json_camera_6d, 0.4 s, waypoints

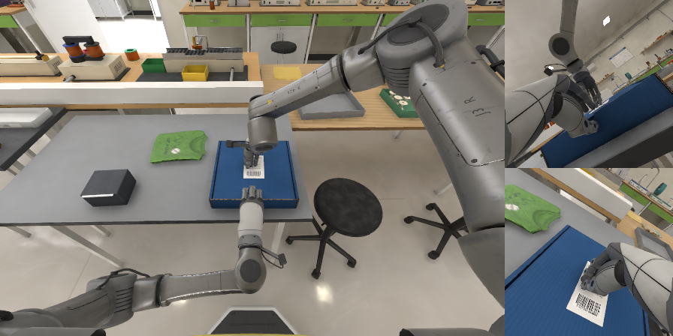R -16 -15 743, -13 72 68, 0 -69 73, 0, tips 18 45 135, 25 56 135, 6 52 134, -12 55 131. L 9 104 656, -1 -24 97, 0 97 24, 27, tips 15 -29 135, 25 -72 135, 7 -72 135, -11 -73 132. Base. Head 0 49. Camera 624, 0 -66 -75
{"right": {"position": [-0.016, -0.015, 0.743], "rotation": [-0.991, -0.097, -0.090, 0.001, -0.686, 0.728], "gripper": 0.000, "thumb": [0.018, 0.045, 0.135], "index": [0.025, 0.056, 0.135], "middle": [0.006, 0.052, 0.134], "ring": [-0.012, 0.055, 0.131]}, "left": {"position": [0.009, 0.104, 0.656], "rotation": [1.000, -0.004, 0.008, 0.002, 0.971, 0.241], "gripper": 0.027, "thumb": [0.015, -0.029, 0.135], "index": [0.025, -0.072, 0.135], "middle": [0.007, -0.072, 0.135], "ring": [-0.011, -0.073, 0.132]}, "base": [0.000, 0.000, 0.000], "head": [0.001, 0.850]}

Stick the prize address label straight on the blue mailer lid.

{"right": {"position": [-0.014, -0.015, 0.741], "rotation": [-0.991, -0.097, -0.089, 0.001, -0.679, 0.734], "gripper": 0.000, "thumb": [0.019, 0.049, 0.134], "index": [0.024, 0.055, 0.134], "middle": [0.006, 0.054, 0.135], "ring": [-0.012, 0.055, 0.131]}, "left": {"position": [0.009, 0.103, 0.657], "rotation": [1.000, -0.005, 0.008, 0.003, 0.971, 0.240], "gripper": 0.027, "thumb": [0.015, -0.029, 0.134], "index": [0.025, -0.072, 0.135], "middle": [0.007, -0.072, 0.135], "ring": [-0.011, -0.073, 0.132]}, "base": [0.000, 0.000, 0.000], "head": [0.002, 0.851]}
